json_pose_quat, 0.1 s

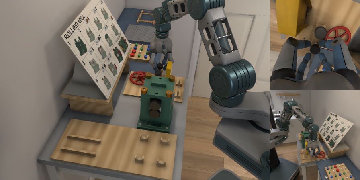R 612 17 76, 0 0 -100, 99 15 0, 42, tips 0 -30 157, 30 0 157, 0 31 158, -31 0 158. Base. Camera -187 835 849, 60 -49 -63, -63 -77 0
{"arm": {"position": [0.612, 0.017, 0.076], "rotation": [0.002, 0.650, 0.760, 0.000], "gripper": 0.042, "thumb": [0.000, -0.030, 0.157], "index": [0.030, 0.000, 0.157], "middle": [0.000, 0.031, 0.158], "ring": [-0.031, 0.000, 0.158]}, "base": [0.000, 0.000, 0.000]}

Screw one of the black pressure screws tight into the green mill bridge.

{"arm": {"position": [0.612, 0.017, 0.073], "thumb": [0.000, -0.031, 0.158], "index": [0.030, 0.000, 0.158]}}
